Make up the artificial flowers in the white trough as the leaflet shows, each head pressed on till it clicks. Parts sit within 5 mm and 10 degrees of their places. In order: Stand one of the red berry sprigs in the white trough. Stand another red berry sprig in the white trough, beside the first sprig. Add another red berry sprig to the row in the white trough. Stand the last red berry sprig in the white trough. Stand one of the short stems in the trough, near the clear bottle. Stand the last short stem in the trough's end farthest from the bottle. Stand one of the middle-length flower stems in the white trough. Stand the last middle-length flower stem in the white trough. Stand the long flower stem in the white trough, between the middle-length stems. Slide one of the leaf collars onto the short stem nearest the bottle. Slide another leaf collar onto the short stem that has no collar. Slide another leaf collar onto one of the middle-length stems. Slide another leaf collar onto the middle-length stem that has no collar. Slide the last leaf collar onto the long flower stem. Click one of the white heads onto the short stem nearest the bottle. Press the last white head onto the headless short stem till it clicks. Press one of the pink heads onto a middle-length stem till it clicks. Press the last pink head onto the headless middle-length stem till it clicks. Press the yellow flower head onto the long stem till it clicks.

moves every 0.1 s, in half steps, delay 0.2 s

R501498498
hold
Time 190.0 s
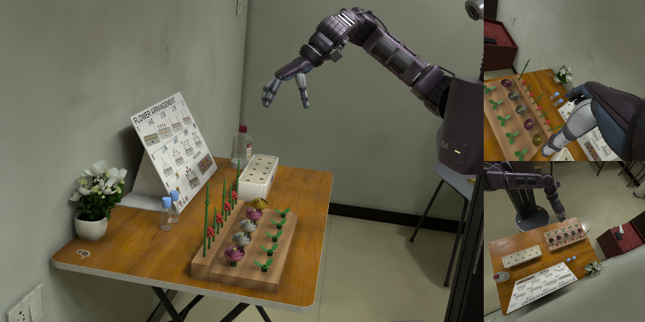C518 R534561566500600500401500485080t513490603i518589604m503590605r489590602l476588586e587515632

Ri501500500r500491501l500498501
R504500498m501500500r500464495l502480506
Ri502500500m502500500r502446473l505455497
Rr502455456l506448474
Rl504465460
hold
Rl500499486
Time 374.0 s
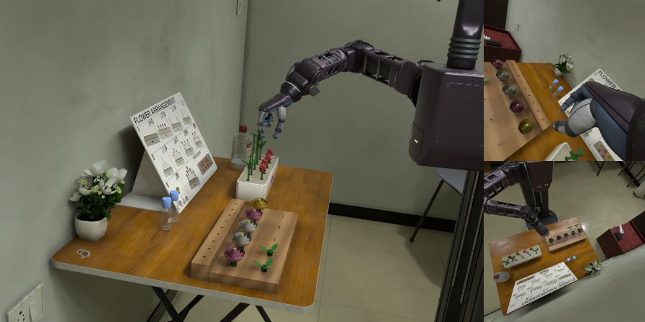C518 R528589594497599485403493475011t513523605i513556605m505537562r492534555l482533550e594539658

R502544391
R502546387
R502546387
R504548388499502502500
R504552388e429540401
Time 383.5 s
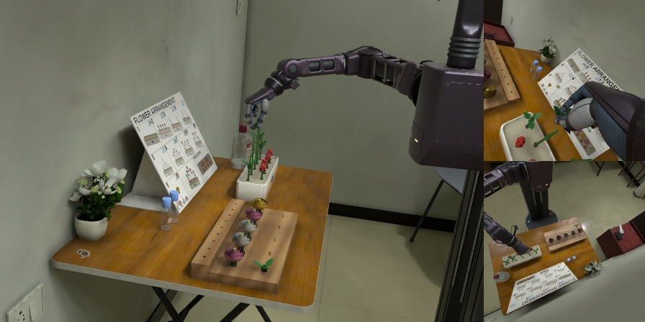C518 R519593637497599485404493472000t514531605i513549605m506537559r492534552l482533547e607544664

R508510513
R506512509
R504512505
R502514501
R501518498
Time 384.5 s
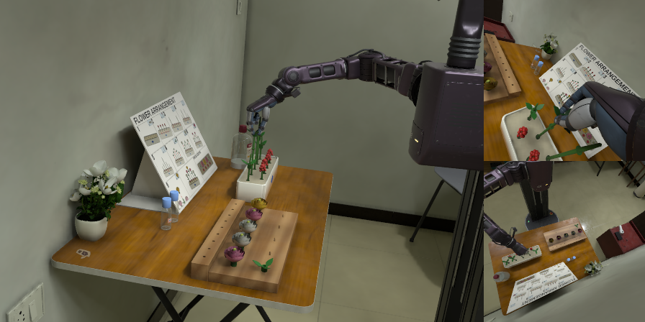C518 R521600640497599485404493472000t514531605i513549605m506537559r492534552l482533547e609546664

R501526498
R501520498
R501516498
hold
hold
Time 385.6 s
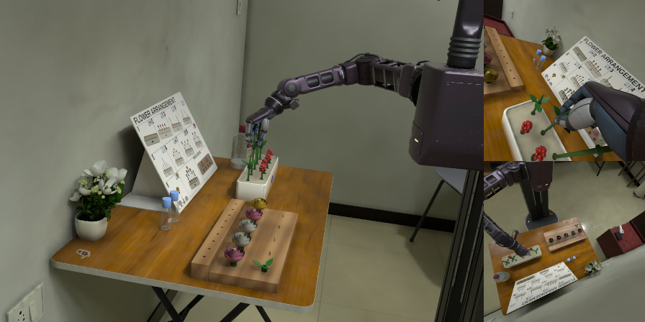C518 R521608640497599484404493472000t514531605i513549605m506537558r492534552l482533547e607549664

Rt500495500i500505500
Rt499491499i499507499m500500502r500500502l500500501
Rt499494500i499505500
Rt499497499i499501500
Rm500500502r500500502l500500501
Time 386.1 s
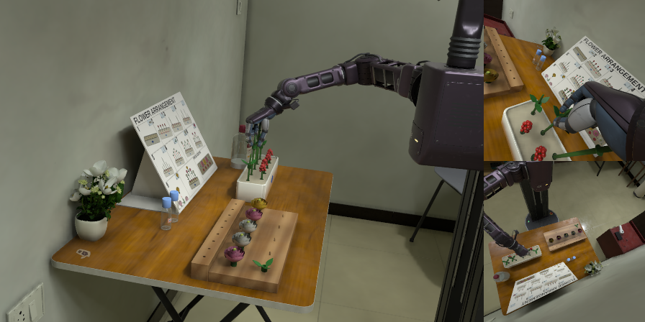C518 R521608640497599484404493472006t514526605i513554605m506537559r492534552l482533547e607549664

Rl500500501
Ri500499500l500500501
Rl500500501
Rl500500501
Rm500500501
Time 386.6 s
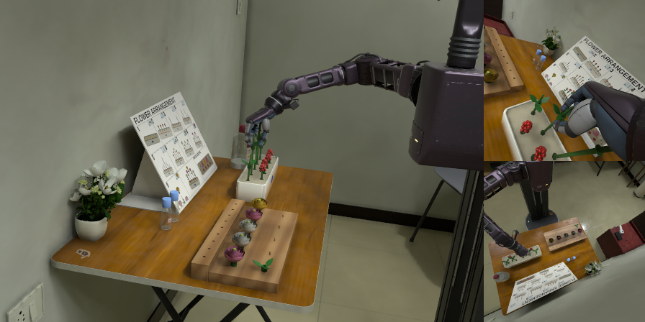C518 R521608640497599485404493472010t513523604i512555605m506537562r492534555l482533549e607549664

R501496498t500499500i500501500
R499490497
R499474497
R499454497
R502438494
R503430488e507474500
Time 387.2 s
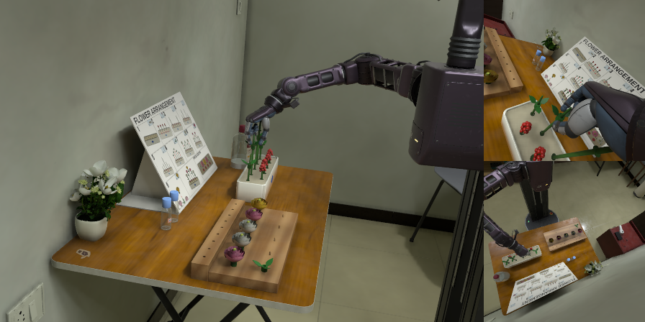C518 R521606640497599485404493472011t513523604i513556605m506537563r492534555l482533550e608548664

R502428471
R502426449
R504434421
R504446402501502498500
R504468388
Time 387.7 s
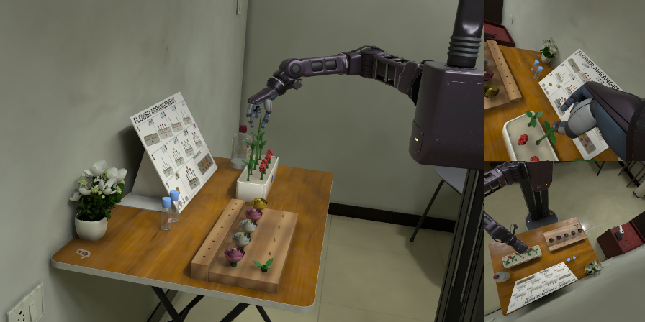C518 R521591635497599485404492472011t513522604i513556605m506537563r492534555l482533550e609543664

R502484380500502500500e456478483
R503502378e449478479
R503512378
R505522379498502499500
R505526379
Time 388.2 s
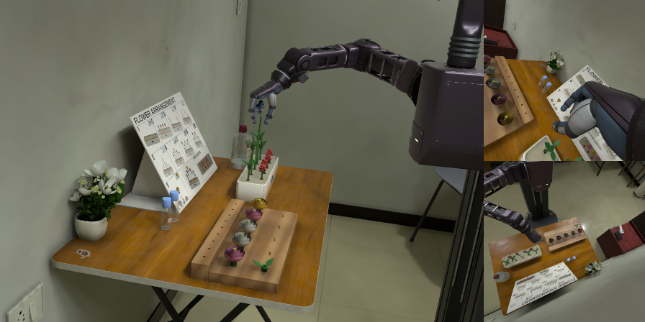C518 R522583609497599485404493473011t513522604i513556605m506537563r492534555l482533550e601538661

R504530383
R503534382500502500500e418506446
R503534390500504500500e420512440
R503534400e428514441
R504530410499504502500e437518440
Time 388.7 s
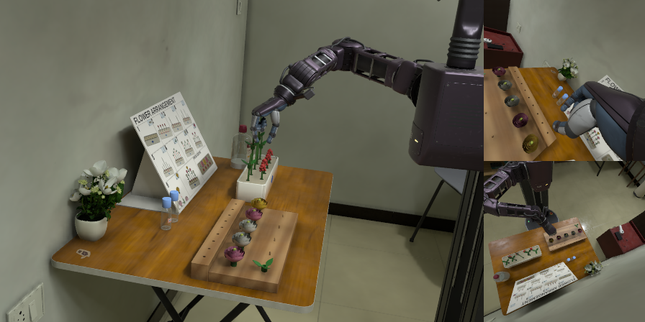C518 R523590581497599485404493474011t513522604i513556605m506537563r492534555l482533550e583537651

R504528417499506502500
R505530412
R504534402500504500500
R503540392e440530406
R504544388e444532399
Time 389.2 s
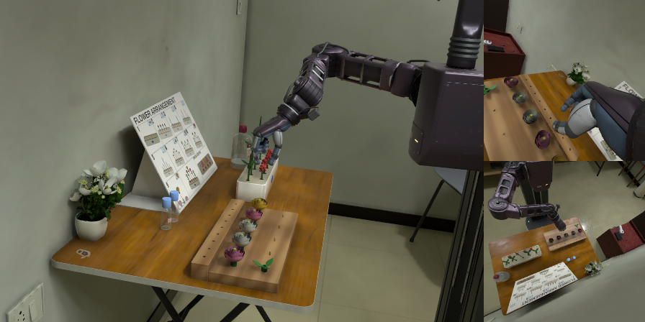C518 R523597559496599485403493478011t513522604i513556605m506537563r492534555l482533550e567542635

R505548386
R505548386
R504550391
R503556392e481546390
R505562398500502500500e491548394
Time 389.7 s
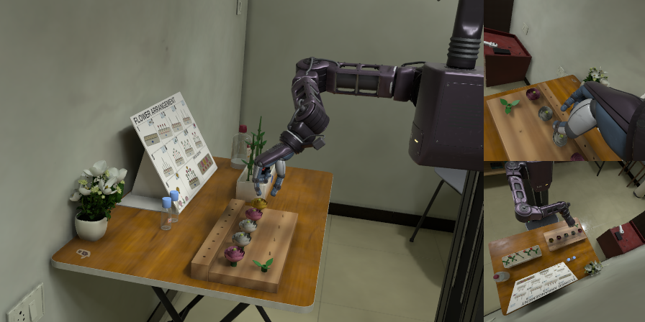C518 R524608533497599485402494479011t513522604i513556605m506537563r492534555l482533550e554551611

R504568407e503566404
R504570424e515584426
R502564446e522584452
R501548469e520566473
R502530487e515546491
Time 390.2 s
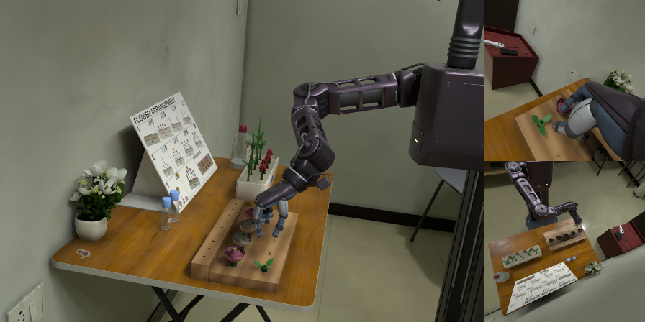C518 R525623510497599485402494480011t513522604i513556605m506537563r492534555l482533550e553565588

R501514498e509526501
hold
R500502500
hold
hold
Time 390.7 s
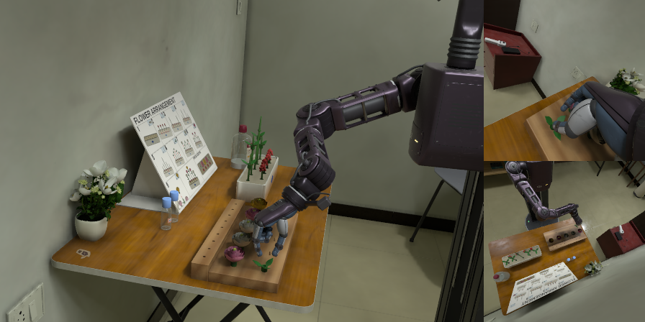C518 R525630506497599485402494480011t513522604i513556605m506537563r492534555l482533550e556575584

hold
hold
R502498501
R501500503
hold
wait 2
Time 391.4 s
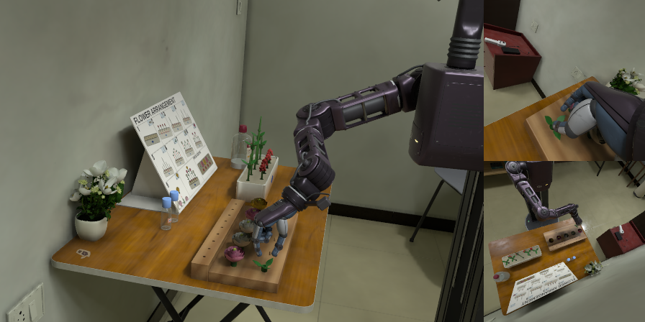C518 R525631506497599485402494480011t513522604i513556605m506537563r492534555l482533550e556575584

R501508498
R501520498501498503500e510524499
R501532498e517540499
R500540500e523550498
R500534500e522542500
R500524500e517532499
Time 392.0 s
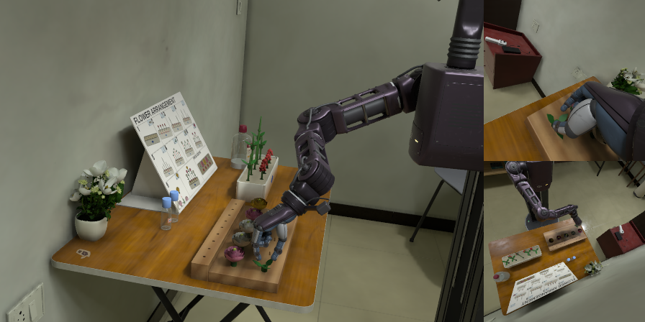C518 R525634506496599485403493479011t513522604i513556605m506537563r492534555l482533550e558579584

R503512499
hold
hold
hold
Rt500504500i500494500
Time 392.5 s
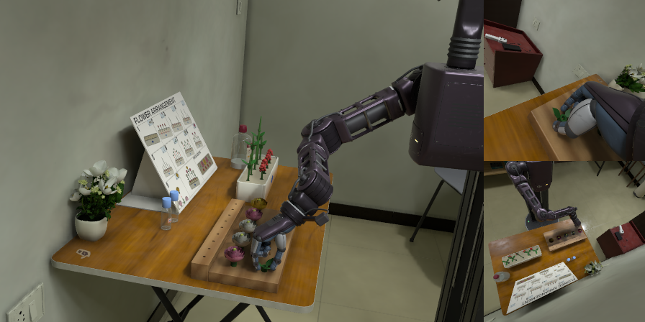C518 R525639506496599485403493479011t513522604i513556605m506537563r492534555l482533550e561586584

hold
Rt500504500i501494500
Rt500503501i501494500
Rt500503500i501494500
Rt500504500i501494500
Rt500506500i501494499
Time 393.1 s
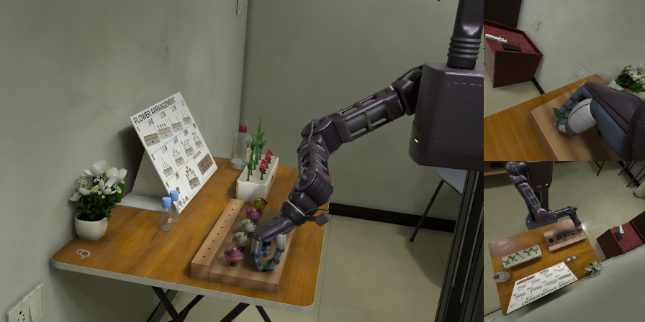C518 R525639506496599485403493479004t513527604i513550606m506537563r492534555l482533550e561586584

Rt500505499m500500499
Ri500495498m500500498r500500498l501500499
Ri500496498m500500497l501500498
Rr500500498
hold
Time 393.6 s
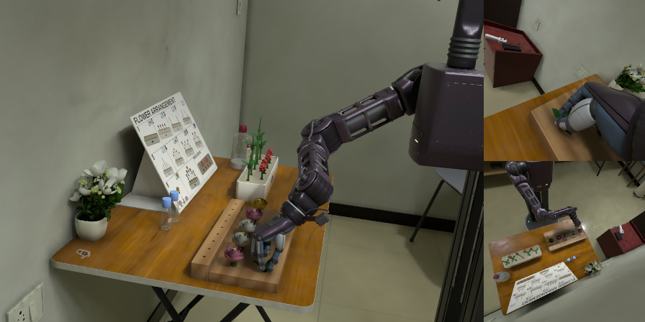C518 R525639506496599485403493479001t512528605i514546606m506537562r492534555l482533550e561586584

Rt501504499m500500498r500501498l500500499
R500498500
R500492500
R500486500e502504504
R502476504
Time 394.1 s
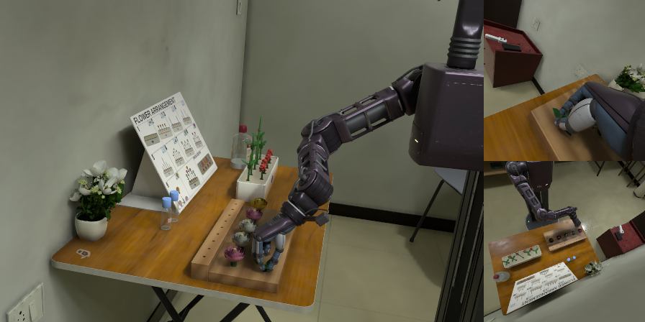C518 R525639506496599485403493479001t513528605i514546606m506537558r492535552l482533547e561586584

R505468510
R509456530
R514450552
R519442577e489468583
R522438591e484440594
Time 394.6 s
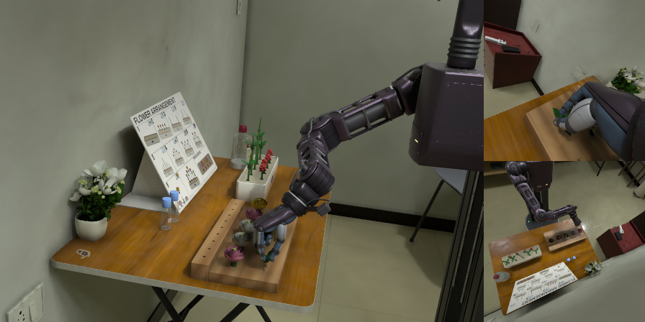C518 R525633508496599485403492479001t513528605i514546606m506537558r492535552l482533547e561585588

R523434601e479406601
R523434601e485388600
R523434604e496376598
R522434605e513386597
R521434607e533410603
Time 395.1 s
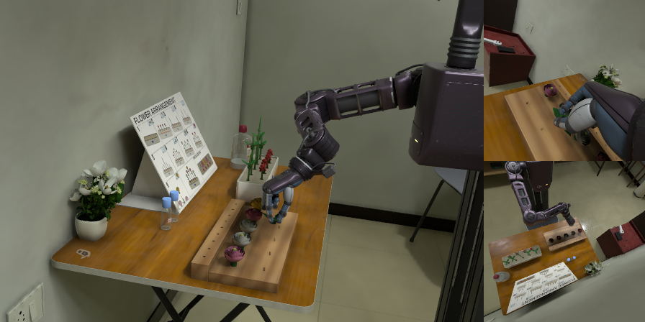C518 R530618529495599485403492479001t513528605i514546606m506537558r492535552l482533547e557569609

R520436604e549432604
R520436604501498498500e563444605
R518438605
R515436605
R513438604
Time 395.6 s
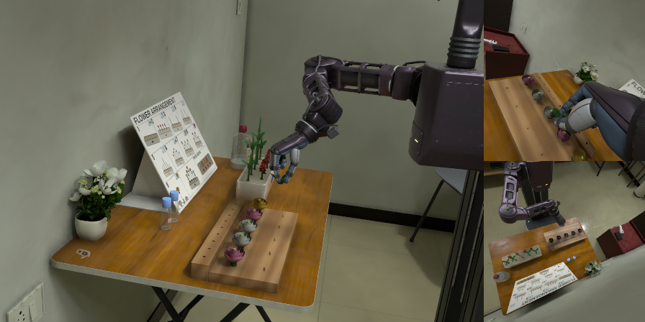C518 R535603555495599485403492479001t513528605i514546606m506537558r492535552l482533547e565549634

R509438604
R505440606
R500440610498498499500
R497444608
R488446607500498500500
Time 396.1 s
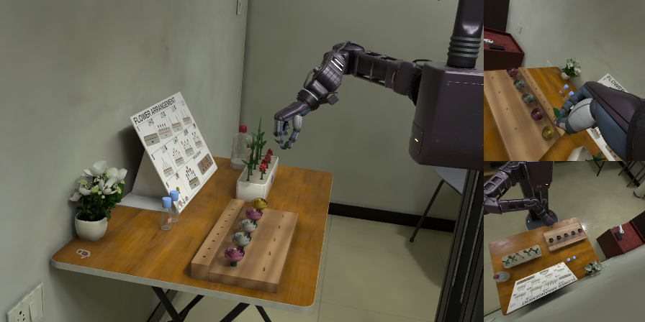C518 R537588581495599485403492478001t513528605i514546606m506537558r492535552l482533547e589540655

R481448607503498499500
R476452611
R473458611501496498500
R470466612
R469470613500496500500
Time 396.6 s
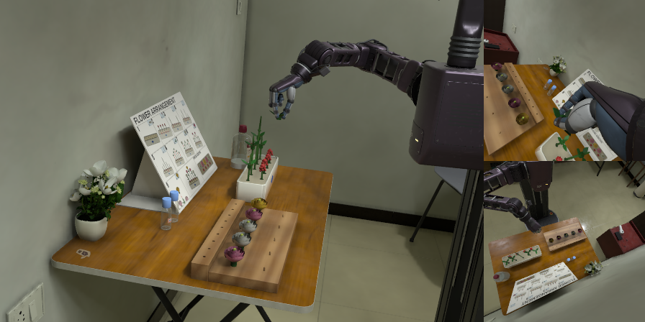C518 R534575608496599485403493477001t513528605i514546606m506537558r492535552l482533547e609539664

R472482616502496501500
R478496614502496501500
R480520611502496501500
R483540599
R488554573503498499500e498508499
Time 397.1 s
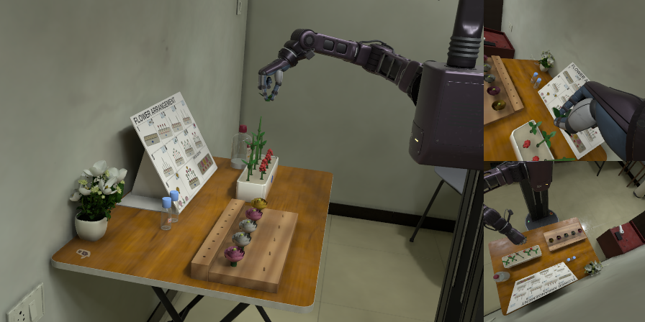C518 R527570635497599484404493473001t513528605i514546606m506537558r492535552l482533547e614541665

R492552545
R496536521
R497520508
R500508500500500500500
hold
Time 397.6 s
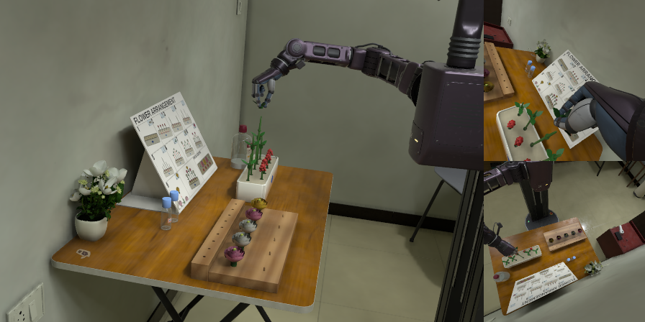C518 R524580652498599484404493472001t513528605i514546606m506537558r492535552l482533547e613543665

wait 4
R501498496
hold
hold
hold
R504502501
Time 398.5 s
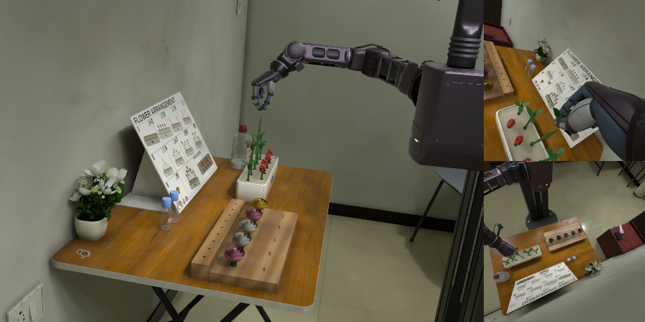C518 R524581652498599484404493472001t513528605i514546606m506537558r492535552l482533547e613543665

R507504504
R509508508
R508510510
R506512506
R502514504
R500516500
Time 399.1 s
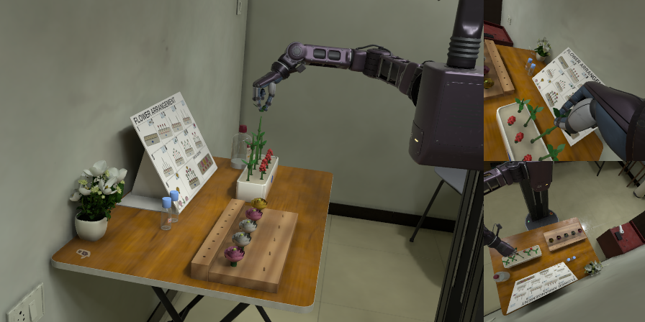C518 R525583653498599484404493472001t513528605i514546606m506537558r492535552l482533547e614544665

R501518498
R499524497
R499530497
R499534497
R499534497
